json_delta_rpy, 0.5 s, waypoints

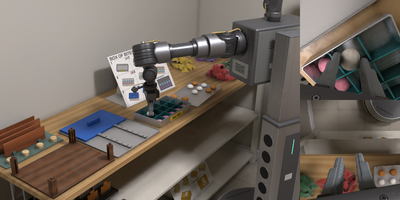R 381 -280 317, 1 0 -100, -62 78 0, 20. L 310 519 63, 0 0 -100, 94 -33 0, 32. Camera -1438 1388 991, 82 -41 -41, -45 -89 -1

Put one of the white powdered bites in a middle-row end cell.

{"right": {"position": {"x": -0.1, "y": 0.1, "z": 0.0}}, "left": {"position": {"x": -0.4, "y": -1.2, "z": -6.2}, "rotation": {"roll": 0.0, "pitch": 0.0, "yaw": 0.1}, "grip": 0.28}}
